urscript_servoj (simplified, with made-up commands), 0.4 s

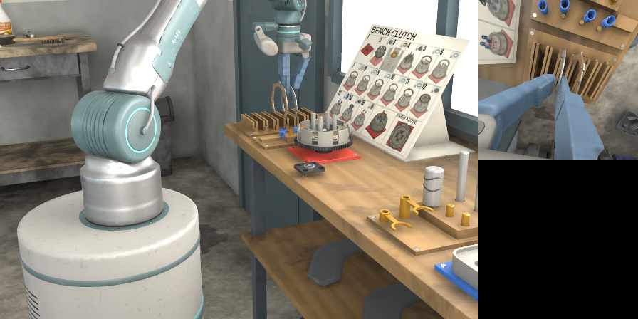R joints -28 41 68 1 70 -52, 623 313 97, 0 2 -100, -98 19 0, 7. Torso joints 84. Base. Camera -291 -1059 437, 46 83 -31, 87 -49 -3
servoj([-0.4806, 0.7194, 1.1803, 0.0162, 1.2302, -0.9000])
rq_move(235)
set_torso([0.084])
set_base([0.000, 0.000, 0.0000])

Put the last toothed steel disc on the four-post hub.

servoj([-0.4777, 0.7165, 1.1825, 0.0161, 1.2313, -0.9026])
rq_move(255)
